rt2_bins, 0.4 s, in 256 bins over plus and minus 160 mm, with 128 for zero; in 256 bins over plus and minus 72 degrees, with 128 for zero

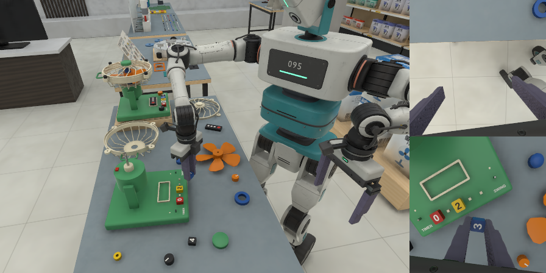R 493 -170 97, 0 0 -100, -97 -23 0, 25. L 350 285 208, 0 0 -100, -46 -89 0, 128. Base. Camera 916 352 756, -57 -58 -59, -70 71 -2

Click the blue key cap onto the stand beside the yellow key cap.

0 144 112 130 128 128 68 255 128 128 128 128 128 128 0 128 128 128
